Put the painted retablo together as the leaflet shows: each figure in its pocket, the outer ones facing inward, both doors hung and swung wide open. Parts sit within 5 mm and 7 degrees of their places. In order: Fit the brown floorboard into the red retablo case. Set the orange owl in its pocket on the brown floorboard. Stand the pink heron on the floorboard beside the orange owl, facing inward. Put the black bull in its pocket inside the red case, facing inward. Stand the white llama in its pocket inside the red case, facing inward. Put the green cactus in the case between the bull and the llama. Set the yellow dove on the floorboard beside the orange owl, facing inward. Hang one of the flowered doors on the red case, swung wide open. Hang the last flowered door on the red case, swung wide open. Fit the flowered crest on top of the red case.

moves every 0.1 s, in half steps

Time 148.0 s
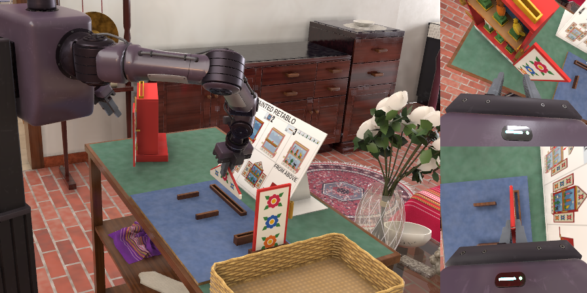C522 R510684645481591538589499546007e502579556 L412662713544585529571487431041e313583716

R466422468 L555408516483462493500e586484545
R473442476 L555406516484462491500
R480464483 L555408516484460491500
R489482492e498496493 L555414516484460491500e582450523
Re502496504 L555422513483460490500e573430511
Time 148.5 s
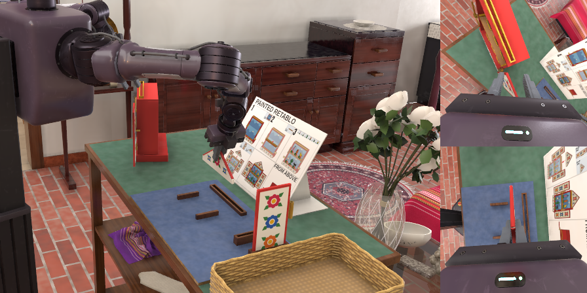C522 R503668639481591538589499546007e499575545 L429635718540586531590470468041e334576725

L553430512484456488500e568432505
L552440511482452487500e566436498
L550450507483450485500e560434492
R498498499 L548460505485448484500e558432485
L548470505483446483500e557436480
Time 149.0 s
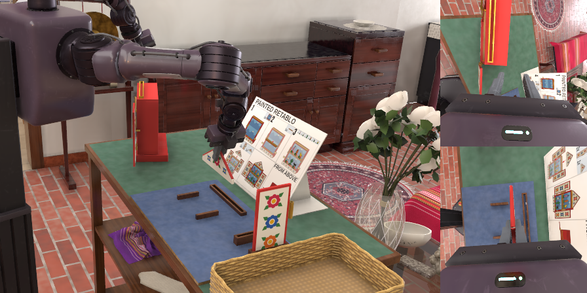C522 R503669639481591538589500546007e499574545 L444619721536587534589457517041e351556723

L549478504481444481500e559438474
L549482504481442481500e560440469
L548482503484442481500e562444463
L546482501484442481500e561452460
L545482503481442481500e560468465
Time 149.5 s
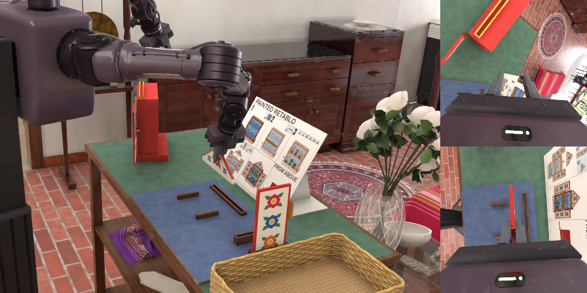C522 R503669639481591538589500546007e499574545 L458614722530587538557451566041e367540714

L546482504483442480500e562476466
L546484504484442481500e562490469
L546484501483442480500e561494468
L544488500481442481500e559496466
L542498501484442481500e562508473
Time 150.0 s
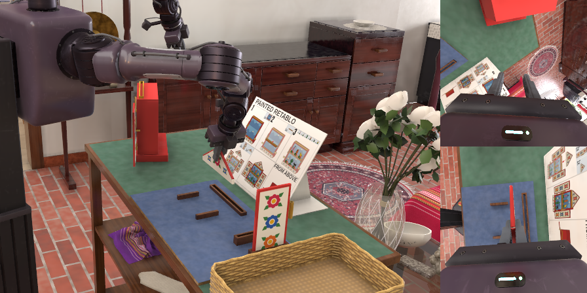C522 R503669639481591538589499546007e499574545 L472610723524589539502460592041e382536705

L537512497484442481500e558516475
L532530494485442479500e555520476
L528546493488442479500e552532483
L523562489490442480500e552548493
L519576487490440480500e551556495
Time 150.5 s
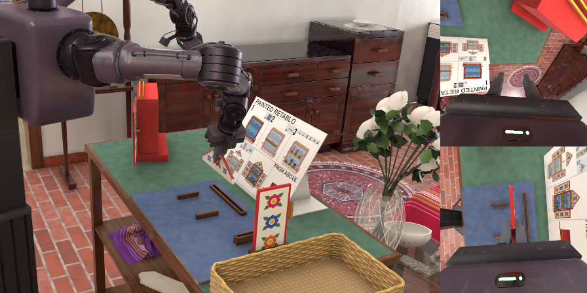C522 R503669638481591538589499546007e499574545 L482621721519590539446476581041e396543700

L516590485491440479500e548562495
L513598482491442479500e545566493
L510588483491450481500e539570494
L510574483495458484500e530598507
L508562486495464486500e522626514
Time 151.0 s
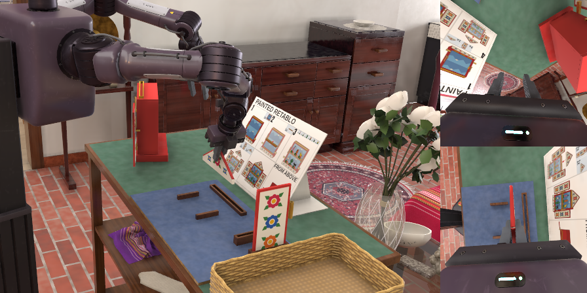C522 R503669638481591538589499546007e499574545 L487645716514590540410495544041e407563700

L499550494494472491500e514610508
L496534499496482495500e508574499
L497514498500492497500e506540492
L497502498501498498500e506512495
hold
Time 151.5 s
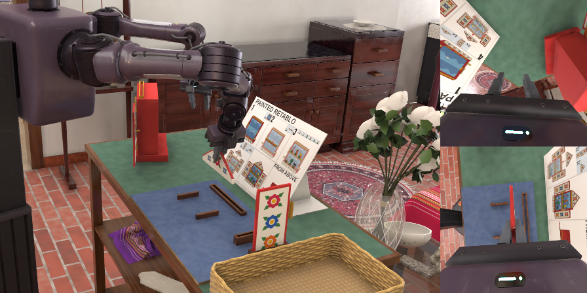C522 R503669639481591538589499546007e499574545 L488653716512591540404500530041e408580702

hold
hold
hold
L493498502
R496498502 L492498504
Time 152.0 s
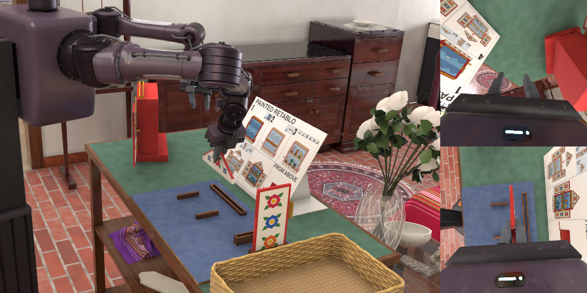C522 R503669639481591538589499546007e499574545 L488653716512591540405500530041e407580702

hold
hold
hold
B500500499
L496498499 B498498492
B495495481
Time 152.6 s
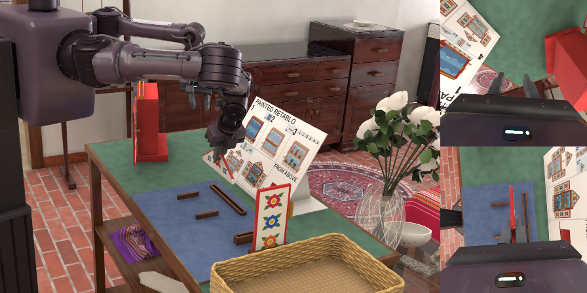C522 R503669638481591538589500545007e498574544 L488653715513591540405500531041e408580702

B491492470
B488489459
B485486449
B483484441
B481483434
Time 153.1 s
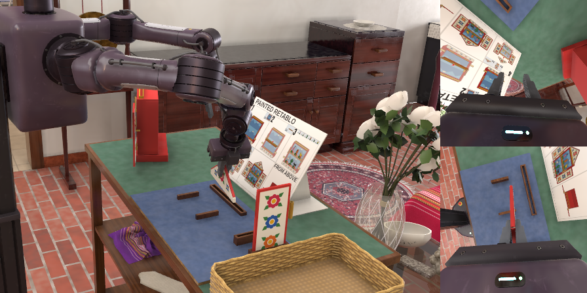C522 R507669606488591541596499530007e486574514 L505653685520591537411500546041e424580685

B479482429
B478481426
B477480424
B477480424
L494498501 B478481426
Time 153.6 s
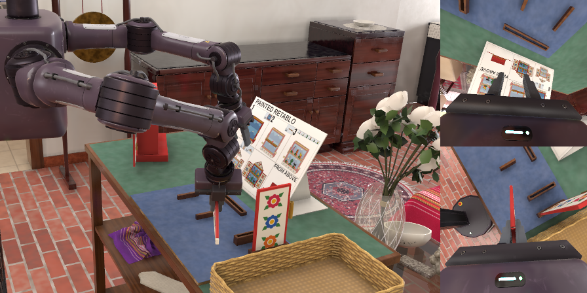C522 R502669558499591542600500504007e455574471 L521653635528591531426500567041e444580653

B480482430
B482484436
B483485443
B486487452
B489490462
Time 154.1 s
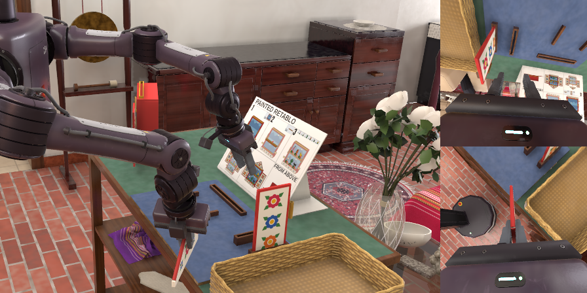C522 R484669512510591541597499478007e421574443 L522653581536591523446500584041e452580622

B492493472
B495496483
hold
hold
hold
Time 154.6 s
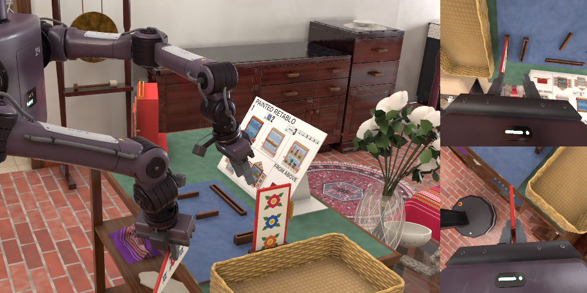C522 R479669503512591541596499472007e412574438 L521653570537591521451500587041e453580615

hold
hold
hold
hold
hold
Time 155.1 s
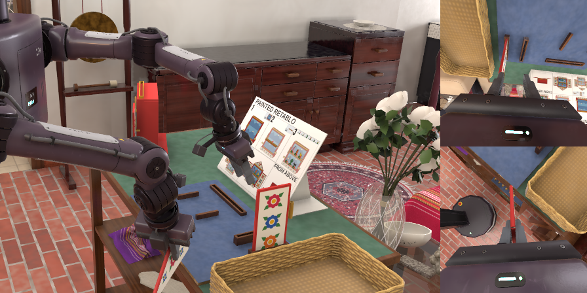C522 R479669503512591541596499472007e412575438 L521653570537591521451500587041e453580615

hold
L498498503
L498498493498502499500
L502496477496508495500
L507494460495514494500e499518487
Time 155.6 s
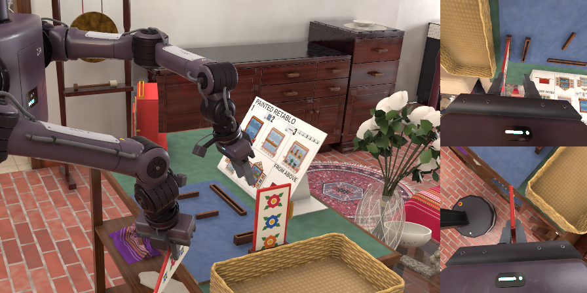C522 R479669503512591541596499472007e412575438 L522653567539590518454502589041e453580615

L513490445493518490500e499532487
L520486433491522486500e497534483
L523478428490522483500e498534486
L526470430489520482500e495542484
L528466438490516480500e492548484
